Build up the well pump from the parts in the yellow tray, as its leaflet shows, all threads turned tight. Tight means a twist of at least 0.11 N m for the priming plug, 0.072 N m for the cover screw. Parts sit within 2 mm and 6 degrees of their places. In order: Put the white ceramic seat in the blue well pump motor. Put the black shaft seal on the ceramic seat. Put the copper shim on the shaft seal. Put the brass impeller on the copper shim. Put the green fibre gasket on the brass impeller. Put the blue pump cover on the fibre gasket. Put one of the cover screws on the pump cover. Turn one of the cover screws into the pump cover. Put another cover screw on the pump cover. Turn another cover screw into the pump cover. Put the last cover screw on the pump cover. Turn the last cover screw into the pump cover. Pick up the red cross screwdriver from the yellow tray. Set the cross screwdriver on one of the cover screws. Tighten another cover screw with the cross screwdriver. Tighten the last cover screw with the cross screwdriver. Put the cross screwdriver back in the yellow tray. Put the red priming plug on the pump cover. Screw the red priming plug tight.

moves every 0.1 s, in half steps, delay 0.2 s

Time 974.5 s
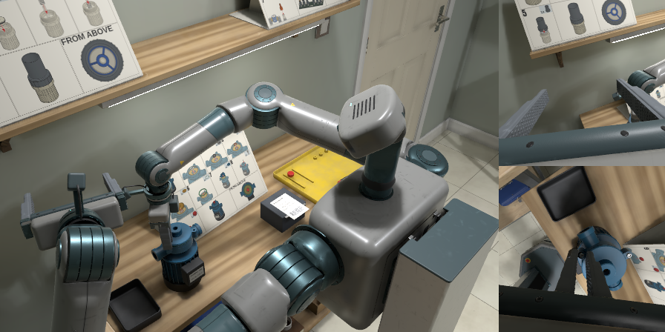C537 R440735467500600500482500598016e509653515 L413637412456528585589503545128e434695323

R504498500500362500500
R504498500500364500500
R502498500500364500500
R502498500498364500500
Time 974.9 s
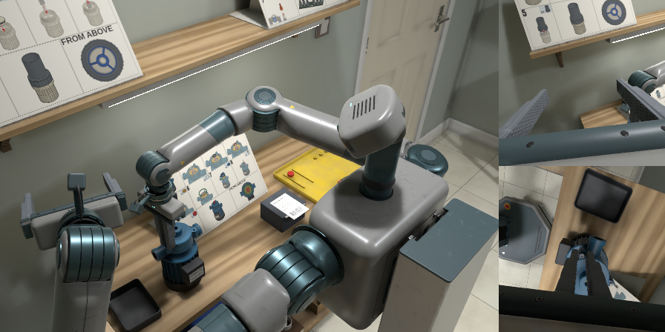C537 R441735467500600500416500554016e509656516 L413637412456528585589503545128e434695323

R504498500500362500500
R504498500500362500500
R504498498500362500500
R504498500500362500500
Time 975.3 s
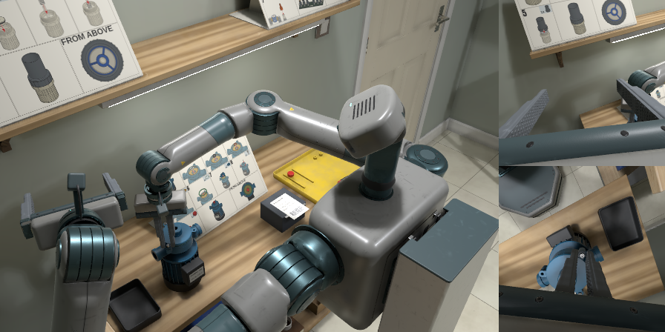C537 R440735467500600500403500477016e509660518 L413637412456528585589503545128e434695323

R502498500500362500500
R502498500500364500500
R504500500500364500500
R504500500500362500500
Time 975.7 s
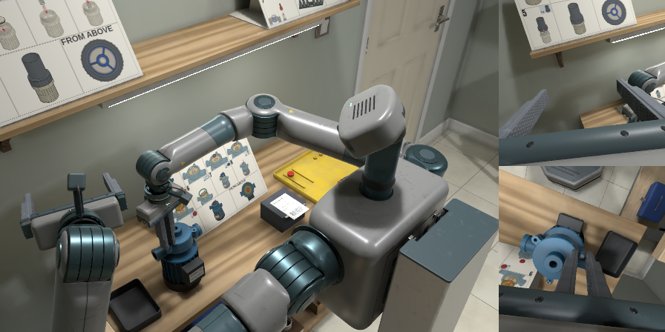C537 R440735467500600499450499414016e509663518 L413637412456528585589503545128e434695323

R504500500500372500500
R504500500500412500500
R504500500502454500500
hold
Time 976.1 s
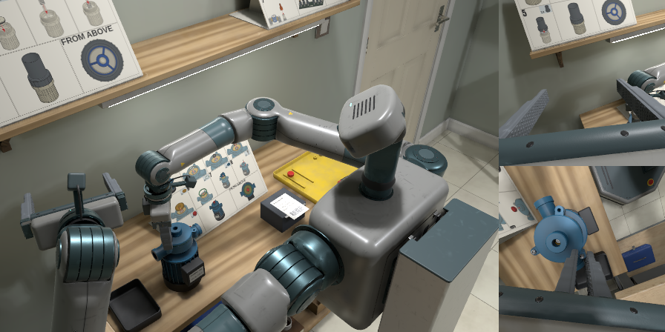C537 R440736467501600499524499403016e509665518 L413637412456528585589503545128e434695323

hold
hold
R502498500500500500485
hold
